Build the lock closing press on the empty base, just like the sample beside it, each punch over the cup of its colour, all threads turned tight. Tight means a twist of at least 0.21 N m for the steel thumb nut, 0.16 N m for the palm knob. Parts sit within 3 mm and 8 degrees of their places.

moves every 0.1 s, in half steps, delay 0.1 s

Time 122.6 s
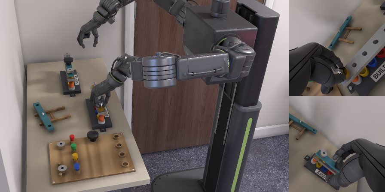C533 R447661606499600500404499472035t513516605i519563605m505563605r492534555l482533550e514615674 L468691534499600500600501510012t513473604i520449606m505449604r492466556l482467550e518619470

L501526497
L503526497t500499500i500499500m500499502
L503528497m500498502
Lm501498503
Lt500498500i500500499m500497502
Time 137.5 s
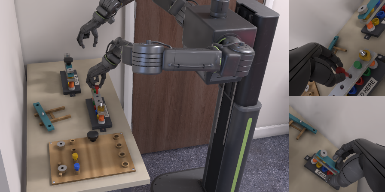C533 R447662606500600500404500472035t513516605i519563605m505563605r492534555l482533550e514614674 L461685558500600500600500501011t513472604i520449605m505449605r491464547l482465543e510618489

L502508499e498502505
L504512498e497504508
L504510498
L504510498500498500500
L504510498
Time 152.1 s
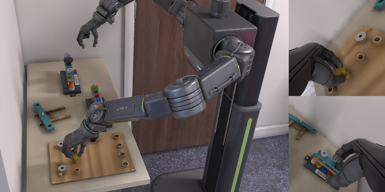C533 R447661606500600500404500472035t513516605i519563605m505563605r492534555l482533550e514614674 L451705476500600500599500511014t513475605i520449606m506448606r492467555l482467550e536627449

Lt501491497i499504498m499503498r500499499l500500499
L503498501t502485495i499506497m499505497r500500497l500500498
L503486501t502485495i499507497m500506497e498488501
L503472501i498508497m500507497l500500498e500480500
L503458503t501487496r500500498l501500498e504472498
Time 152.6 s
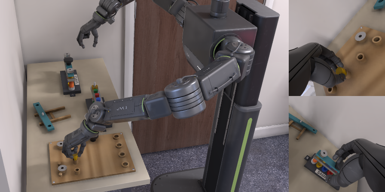C533 R447662606500600500404500472035t513516605i519563605m505563605r492534555l482533550e514614674 L451705476500600500599500511011t513473604i520450605m505449605r492467553l482467548e536626449

L504448509r500500498
L510444533r500500498l500500498
L514440560
L520442589t501486496m500506498r500500498l500500498
L525444609e474470525
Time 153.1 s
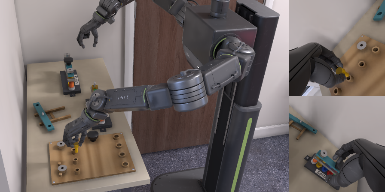C533 R447661606500600500404500472035t513516605i519563605m505563605r492534555l482533550e514614674 L453695481500600499599500511011t513473604i520450605m505450605r492467550l482467545e536620449

L528446621e466470533
L528450626502502499500r500499499l500499499e463466539
L529454627
L529460627
L529464627
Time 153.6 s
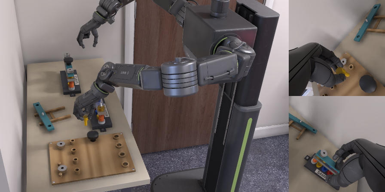C533 R447662606500600500404500472035t513516605i519563605m505563605r492534555l482533550e514614674 L458683506500600500599500511011t513473604i520450605m505449605r492466548l482466543e530614455

L530470627r499499499l500499499e448482569
L530480625e447486577
L528492617e449494578
L523512590e459508565
L517530562e469516549
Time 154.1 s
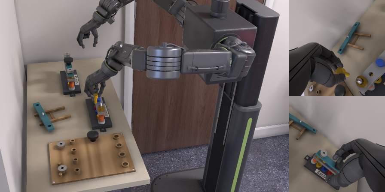C533 R447661606500600500404500472035t513516605i519563605m505563605r492534555l482533550e514614674 L464678533500600500599500510011t513473604i520450605m505449605r491465547l482465543e520610470

L509536531r500499499e480526529
L506534513e489522514
hold
L504510498
hold
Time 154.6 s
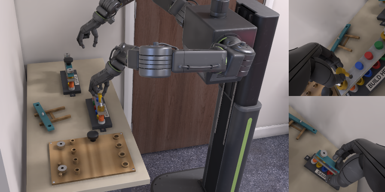C533 R447662606500600500404500472035t513516605i519563605m505563605r492534555l482533550e514614674 L466684541500600500599500510011t513473604i520450605m505449605r491464547l482465542e515614476

hold
hold
L502500499
L502504499
L502508499
L504512498
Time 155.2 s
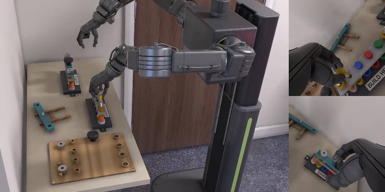C533 R447662606500600500404500472035t513516605i519563605m505563605r492534555l482533550e514614674 L466685541500600500599500510011t513473604i520450605m505449605r491464547l482465542e515614476

L503512497
L503512497
L502512499
L502512499
L502512499
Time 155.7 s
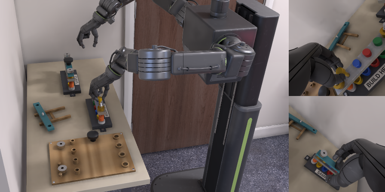C533 R447662606500600500404500472035t513516605i519563605m505563605r492534555l482533550e514614674 L466688541500600500599500510011t513473604i520450605m505449605r491464547l482465542e515616476

L502512499
L502512499
L502510499
L504510498
L504512498
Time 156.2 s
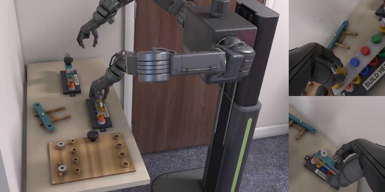C533 R447662606500600500404500472035t513516605i519563605m505563605r492534555l482533550e514614674 L466691541500600500599500510011t513473604i520450605m505449605r491464547l482465542e514618477

L504512498
L502512499
L502512499
L502512499
L502508499
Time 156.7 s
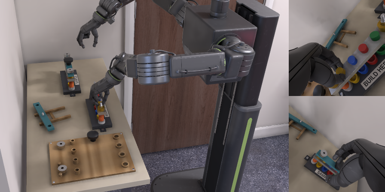C533 R447662606500600500404500472035t513516605i519563605m505563605r492534555l482533550e514614674 L466694541500600500599500510011t513473604i520450605m505449605r491464547l482465542e514620477

L502504499
hold
hold
R497496488 Lt500493498i500504499m500503499
R489494474 Lt501500500i500501500m500501500
R479498459500498500500 L501498497t500501500i500499500m500499500
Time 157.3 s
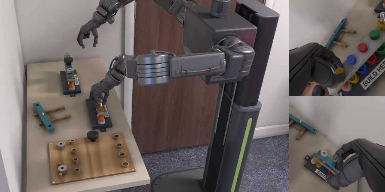C533 R447661606500600500404500472035t513516605i519563605m505563605r492534555l482533550e514614674 L466694541500600500599500510011t512473604i520450605m505449605r491464547l482465542e514621477

R473504449 L501496497t500501500i499498500m500498500
R473510449500496500500 L503486497t500502500i500497500m500497500
R476512452500496500500 L502470495t500499500i500501500m500500499
R480512454 L499448483t500505500i500495500m500495500r500500501l500500501e511462486
R481512458501496502500 L492432462498498501500t500510500i500489500m500489500r500500503l500501503
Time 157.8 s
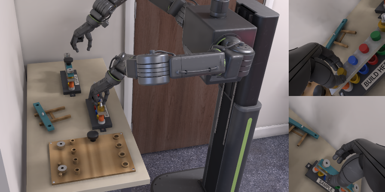C533 R441663596500600500404500471035t513516605i519563605m505563605r492534555l482533550e505609666 L466693541500600500599500510016t512476604i520447606m506447605r491464547l482465542e514620477

R479514459501494502500 L482438429498494501500i500489500r500501503l501503503
R479516457e466490458 L473454400500490500500m500493500r500501505l500501503
R479516457498494501500e468490457 L468478379500488500500
R479516457 L464494371500486500500r500500503l500500501
R479516459498494501500 L465508369500486500500l500500501
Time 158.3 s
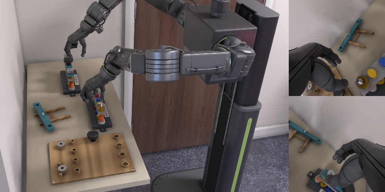C533 R436666588500600500406500467035t513516605i519563605m505563605r492534555l482533550e498607658 L461682526500600500599500515037t512485604i520436606m506435605r492466552l482466546e521612467

R479516459 L464516371500486500500r500500502l500500501e536514453
R479516459501494502500 L464524371498486501500l500500501e534516458
R479516459 L464530371498486501500l500500501e527516468
R480518461500494500500 L467536372498486501500r500501501l501500501
R479518459 L466538375500486500500l501500501
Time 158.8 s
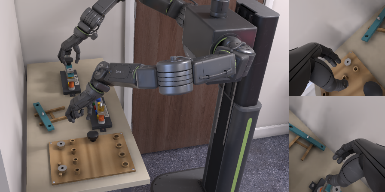C533 R431670579500600500407500464035t513516605i519563605m505563605r492534555l482533550e492607650 L452685498500600500597500525037t512486604i520436606m506435605r492466555l481467548e529615456

R477520458500494500500 L468542379501486502500l500500501
R473524451501494502500 L468544385499486503500l500500501
R465534437501492502500 L474546398499490503500e501530497
R455544419498490501500 L478542416498492501500
R447554406498488501500 L485534441
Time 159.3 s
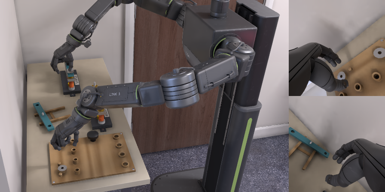C533 R425675569500600501408500460035t513516605i519563605m505563605r492534555l482533550e486609639 L445695473500600500594500534038t512486604i520436606m506435605r492467555l482467549e532622453

R444562400498488501500 L491528465
R444568400499488503500
R448572407499488503500
R456572421499490503500
R467570440
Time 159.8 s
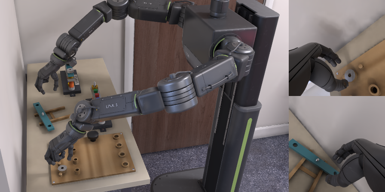C533 R413689548501600500412501452035t513516605i519563605m505563605r492534555l482533550e479621615 L442700464500600500593500536038t512486604i520436606m506435605r492467555l482467549e531625453

R482556464499496503500
R493540484
R498522496
hold
hold
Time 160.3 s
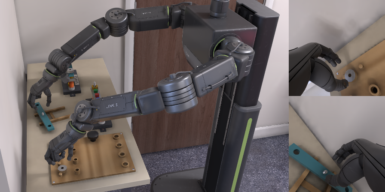C533 R408700540500600500414500449035t513516605i519563605m505563605r492534555l482533550e480632602 L442700465500600499593500536038t512486604i520436606m506435605r492467555l482467549e531625453

hold
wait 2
R504498505
L502498504
hold
hold
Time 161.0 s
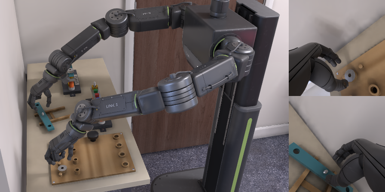C533 R408701540500600500414500449035t513516605i519563605m505563605r492534555l482533550e480633602 L442700465500600500593500536038t512486604i520436606m506435605r492467555l482467549e531625453

hold
R503510503
R503524503
R503544503
R503552503t500503500i500498500m500498500
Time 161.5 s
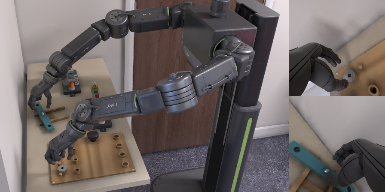C533 R408703540500600500414500449035t513516605i519563605m505563605r492534555l482533550e480634601 L442700465500600500593500536038t512486604i520436606m506435605r492467555l482467549e531625453

R503548503t500505500i500496500m500496500
R505534502i500496500m500496500
R505518502t500505500i500496500m500496500
Rt500504500i500496500m500496500
Rt500502500i500496500m500496500
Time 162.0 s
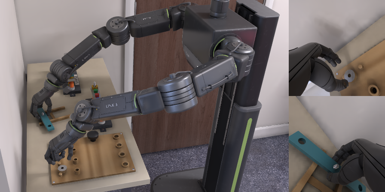C533 R408711540500600500414500449025t513521605i519558605m505558605r492534555l482533550e481640598 L442700465500600500593500536038t512486604i520436606m506435605r492467555l482467549e531625453

Ri501500500m501500500
Rt501511497i500496499m500496498r500500499l500500499
R503496503t502521493i499491497m500492496r500500497l500500498
R503484503t503527489i498488496m499488495
R505468502t502525490i498488496l500500498
R522442505500504500500t502525491i498487496m499487496r499500498l500500498
R545422513500506500500i499486496m500487495r499500498
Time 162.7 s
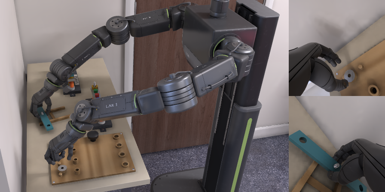C533 R408710540500600500414500449020t513524604i519557605m505557605r492534553l482533548e481639599 L442700465500600500593500536038t512486604i520436606m506435605r492467555l482467549e531625453

R577414520500512500500r500500498l501500498
R600418528500516500500
R618428533500518500500t502525490i498487496r500500498l500501498
R627436533499518498500
R629444534499518498500e514438560
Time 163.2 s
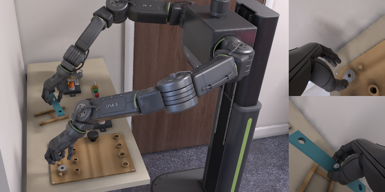C533 R422694544499600500410499456020t513523604i520556605m506556605r492534550l483533545e479620615 L442700465500600500593500536038t512486604i520436606m506435605r492467555l482467549e531625453

R631450533501520497500r500501498l500501498
R631458533501520497500
R628466532501518497500
R613480528501514497500
R592490524t503525490r500501499
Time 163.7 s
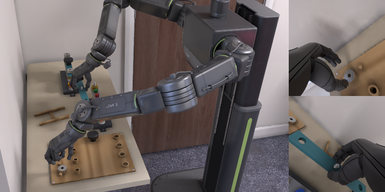C533 R450684550499600499405499469020t513523604i520556605m506556605r492535547l482535543e483609627 L442700465500600500593500536038t512486604i520436606m506435605r492467555l482467549e531625453

R562504516502504499500
R535512509
R515512504
hold
hold
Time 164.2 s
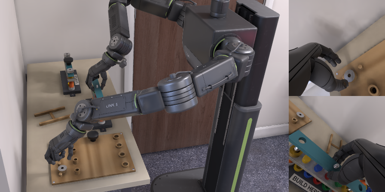C533 R462685553499600500404499473020t513523604i520556605m506556605r492536547l482535543e483608629 L442700465500600499593500536038t512486604i520436606m506435605r492467555l482467549e531625453

hold
R503500501
R503504501499500498500
R503508501
R503510501
R503512501
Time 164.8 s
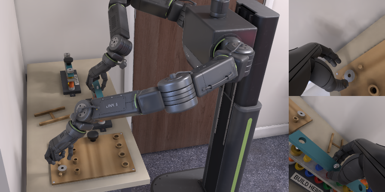C533 R462686554500600500404500473020t513523604i520556605m506556605r492536547l482535543e483609629 L442700465500600499593500536038t512486604i520436606m506435605r492467555l482467549e531625453

R503512501
R501512502
R501512502
R503512501
R503512501
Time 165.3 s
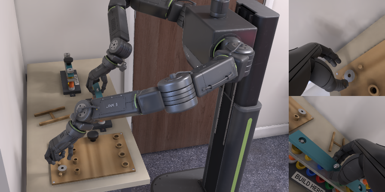C533 R462689554500600500404500473020t513523604i520556605m506556605r492536547l482535543e482611629 L442700465500600499593500536038t512486604i520436606m506435605r492467555l482467549e531625453

R503512501
R501512502
R503512501
hold
R503502501
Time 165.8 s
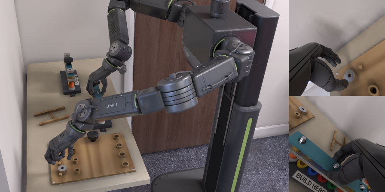C533 R462692554500600500404500473020t513523604i520556605m506556605r492536547l482535543e482613628 L442700465500600499593500536038t512486604i520436606m506435605r492467555l482467549e531625453

hold
hold
Rt502513496i499493498m499493497 L503510501
R503498501t500501500i500499500m500499500 L503526501
Rt500499500i500501500m500501500 L503544503
R503496501t500499500i500502500m500501500 L503552503t500497500i500504500m500503500l500501501
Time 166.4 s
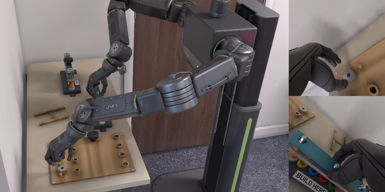C533 R462692554500600500404500473022t513523604i520557605m506557605r492536547l482535543e482613628 L442702465500600499593500536038t512486604i520436606m506435605r492467555l482467549e531626454

R503484501t500498500i500502500m500502500 L503546503t500495500i500506500m500505500
R502468504t500500499i500500499m500500499e505476502 L503534501t500495500i500506500m500505500
R498444514t500494500i500504500m500505500r500499501l500500501 Lt500496500i500506500m500505500
R492426532m500504500r500499503 L503506501t500496500i500506500m500505500
R485416559r500499506l500499503 Lt500501500i500501500m500505500
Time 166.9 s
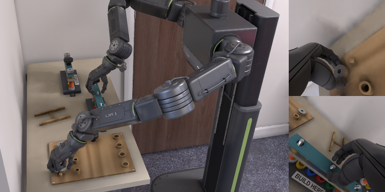C533 R462688554500600500404500473027t513520604i520560605m506560605r492535547l482535543e483610629 L442711465500600500593500536027t512481605i520442606m506441605r492467555l482468550e529632455

R477416585r500499505l501498505 Lm500503500
R470424605m499500500 Lt501493499i500504499m500502499l501500499
R467432613r500500502l500500503 Lt501486497i499508498m500503498r500500498l501500498
R467440618l500500501e569516614 Lt501489498i499506499m500502499
R466446620r500500502l500500502e572530606 Lt501489498m500503499r500500497l501500498
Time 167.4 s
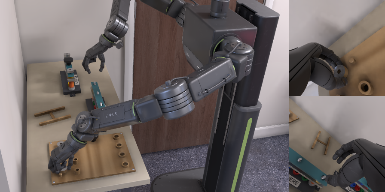C533 R457671571500600500404500473035t513515604i520563605m505563605r492534553l482533548e493603650 L442711465500600500593500536024t512481605i520445606m506444605r492467555l482468549e529632455

R466454620e573534594 Li499507498m499504498l501500498
R466460620 Lr500500498
R469470608 Lm500504499r500500498l500500498
R474480593 Lt501489497r500500498l500500498
R481494565
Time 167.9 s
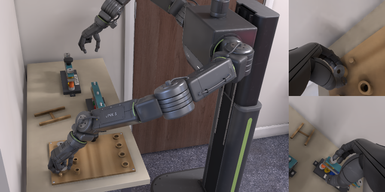C533 R450661597500600499404500473035t513515604i520563605m505563605r492534555l482533550e509610670 L442711465500600499593500536023t512480605i520445606m505444605r492467551l483467546e529632455

R488504542 Lt502488497r500500498l500499498
R496506520
Li499507498m500505498r500499498
R503500501 Lt502487497l500499499
Li499508498
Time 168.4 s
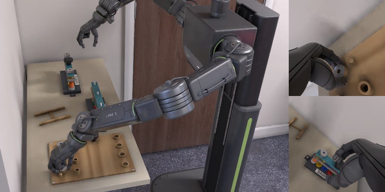C533 R447661606501600500404500473035t513515604i520563605m505563605r492534555l482533550e514614674 L442711465500600499593500536023t512480604i520445606m505444605r492467549l482467544e529632455

hold
Lr500499499l500499499
hold
R503498497
L503498497
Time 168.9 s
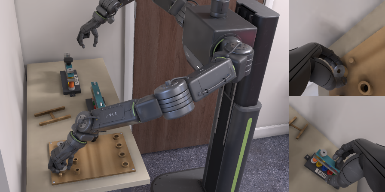C533 R447661606500600500404500473035t513515604i520563605m505563605r492534555l482533550e514614674 L442711465500600499593500536023t513480604i521445606m506444605r492465547l482465542e529632455

Lr499499500
hold
R502500499
hold
hold
L503486501
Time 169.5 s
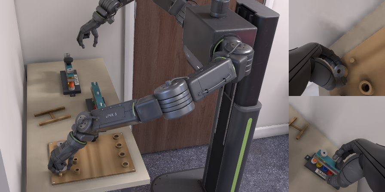C533 R447662606500600500404500473035t513515604i520563605m505563605r492534555l482533550e514614674 L442711465500600499593500536023t513480604i521445606m506444605r491464547l482465542e529632455

L503472503e497484499
L507452516501498502500e504468494
L515438533500494500500e504460494
L523430562500486500500e502454499
L534430586500476500500t502485496i498509497
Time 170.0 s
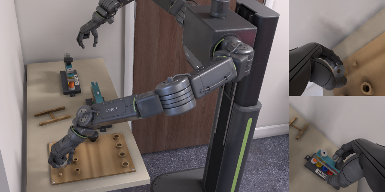C533 R447662606501600500404500473035t513515604i520563605m505563605r492534555l482533550e514614674 L443705467500600500593501537023t513480604i521445606m506444605r491464547l482465542e530628454

L540436603500470500500
L542442613500468500500
L543450616502468499500m499505498
L544456618502468499500e455464555
L545460620502466499500e449440573
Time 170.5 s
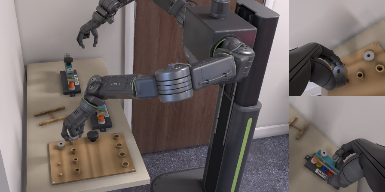C533 R447662606501600500404500473035t513515604i520563605m505563605r492534555l482533550e514615674 L451692487499600499584501555023t513480604i520445605m505444605r491464547l482465542e527620457

L545462620499466498500e443422598
L546466622499466498500e448416613
L545468620499468498500e454416628
L546474617500468500500e465422636
L544480612500470500500e474438632
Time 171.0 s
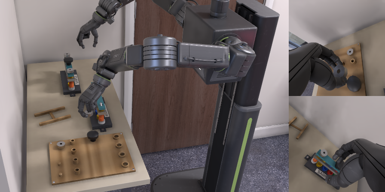C533 R447662606501600500404501473035t513515604i520563605m505563605r492534555l482533550e514614674 L460684513500600500568501573023t513480604i520445605m505444605r491464547l482465542e517605477

L539488597500478500500e482462611
L531496578501486497500e485492575
L522506549e486514537
L513514525e487526510
L506512508e491522500
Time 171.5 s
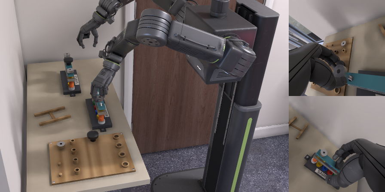C533 R447662606500600500404500473035t513515604i520563605m505563605r492534555l482533550e514614674 L467682532500600499556500583023t513480604i520445605m505444605r491464547l482465542e513597497

hold
hold
hold
hold
hold
